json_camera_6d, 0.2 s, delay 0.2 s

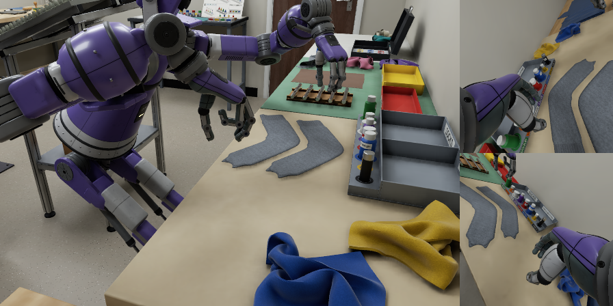R -11 -39 746, -1 90 44, 99 -5 11, 40, tips 15 19 125, 23 75 125, 6 74 126, -10 41 66. L 276 -195 1071, 0 90 45, -41 -40 82, 40, tips 15 -19 125, 24 -74 126, 6 -74 125, -10 -40 66. Base. Camera 455, 0 -89 -45
{"right": {"position": [-0.011, -0.039, 0.746], "rotation": [-0.123, -0.438, 0.891, 0.992, -0.048, 0.113], "gripper": 0.040, "thumb": [0.015, 0.019, 0.125], "index": [0.023, 0.075, 0.125], "middle": [0.006, 0.074, 0.126], "ring": [-0.010, 0.041, 0.066]}, "left": {"position": [0.276, -0.195, 1.071], "rotation": [-0.911, 0.185, -0.370, -0.413, -0.405, 0.816], "gripper": 0.040, "thumb": [0.015, -0.019, 0.125], "index": [0.024, -0.074, 0.126], "middle": [0.006, -0.074, 0.125], "ring": [-0.010, -0.040, 0.066]}, "base": [0.000, 0.000, 0.000]}

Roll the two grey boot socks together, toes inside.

{"right": {"position": [0.048, -0.040, 0.807], "rotation": [-0.344, -0.418, 0.841, 0.939, -0.154, 0.307], "gripper": 0.040, "thumb": [0.015, 0.019, 0.125], "index": [0.023, 0.075, 0.125], "middle": [0.006, 0.074, 0.126], "ring": [-0.010, 0.041, 0.065]}, "left": {"position": [0.268, -0.178, 1.104], "rotation": [-0.964, 0.122, -0.236, -0.266, -0.427, 0.864], "gripper": 0.041, "thumb": [0.015, -0.019, 0.125], "index": [0.024, -0.074, 0.125], "middle": [0.007, -0.074, 0.125], "ring": [-0.010, -0.040, 0.066]}, "base": [0.000, 0.000, 0.000]}
